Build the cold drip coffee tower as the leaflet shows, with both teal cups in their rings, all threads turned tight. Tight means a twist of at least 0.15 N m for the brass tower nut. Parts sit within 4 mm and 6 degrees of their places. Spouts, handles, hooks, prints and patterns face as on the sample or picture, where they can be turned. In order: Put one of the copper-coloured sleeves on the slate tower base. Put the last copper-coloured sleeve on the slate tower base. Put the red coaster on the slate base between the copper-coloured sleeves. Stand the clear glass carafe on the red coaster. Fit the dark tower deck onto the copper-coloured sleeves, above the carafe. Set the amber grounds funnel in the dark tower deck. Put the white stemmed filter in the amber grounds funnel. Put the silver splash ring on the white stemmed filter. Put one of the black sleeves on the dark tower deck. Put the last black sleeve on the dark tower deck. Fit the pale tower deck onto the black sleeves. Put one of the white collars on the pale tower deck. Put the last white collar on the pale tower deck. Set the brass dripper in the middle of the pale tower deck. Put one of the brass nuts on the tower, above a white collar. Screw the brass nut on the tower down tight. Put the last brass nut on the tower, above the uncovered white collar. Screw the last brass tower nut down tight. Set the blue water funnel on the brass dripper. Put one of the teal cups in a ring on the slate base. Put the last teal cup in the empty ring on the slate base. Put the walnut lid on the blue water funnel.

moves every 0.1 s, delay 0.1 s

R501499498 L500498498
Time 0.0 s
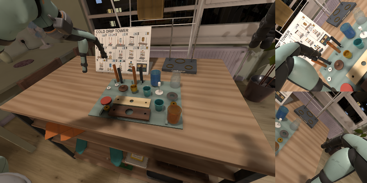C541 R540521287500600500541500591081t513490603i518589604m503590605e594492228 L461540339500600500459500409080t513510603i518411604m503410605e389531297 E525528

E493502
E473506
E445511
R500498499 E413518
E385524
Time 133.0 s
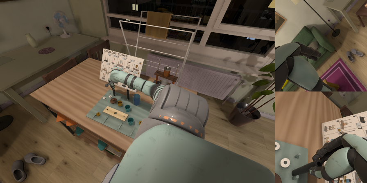C546 R454651409500600500447500585012t513525605i520548606m506550606e528602348 L359545217500600500589500454080t513510603i518411604m503410605e406531142 E437546

Rt501508498i499497499m500496499
Ri499496499
Rt500507498m499496498
hold
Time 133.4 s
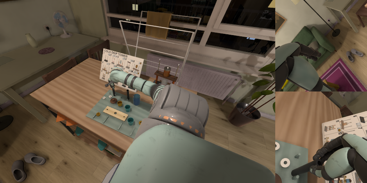C546 R454651409500600500447500585010t513528604i520549605m506550606e528602348 L359545217500600500589500454080t513510603i518411604m503410605e406531142 E437546

hold
hold
hold
R501498500
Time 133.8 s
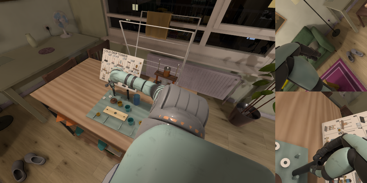C546 R454651409500600500447500585010t513528604i520549605m505550605e528602348 L359545216500600500589500454080t513510603i518411604m503410605e406531142 E437546

hold
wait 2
R501490499
R502479500
R507469501
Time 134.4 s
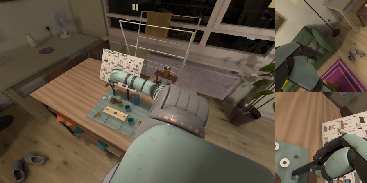C546 R454649409500600500447500585010t513528604i520549605m505550605e529602348 L359545216500600500589500454080t513510603i518411604m503410605e406531142 E437546

R514462504
R524460507500502500500t500508498
R532460510500503500500t500509497i499495498m500496498
R536462512500503500500t500510497m500495498
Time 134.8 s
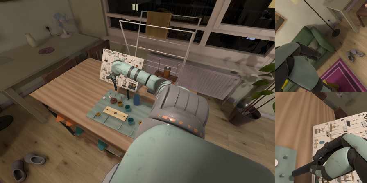C546 R460634411500600501448499585010t513528604i520549605m505550605e535596351 L359545216500600500589500454080t513510603i518411604m503410605e406531142 E437546

R537463512499503500500
R538464513499503500500
R539465513500503500500
R539466513500504499500
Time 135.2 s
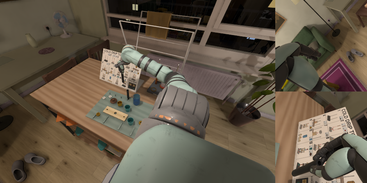C546 R476618417499600500452500588009t513528604i520549605m505550605e547587353 L359545217500600500589500454080t513510603i518411604m503410605e405531142 E437546

R540466513500504499500
R540467513500503500500
R541467513501503500500e516486497
R541468513500504500500e513487497
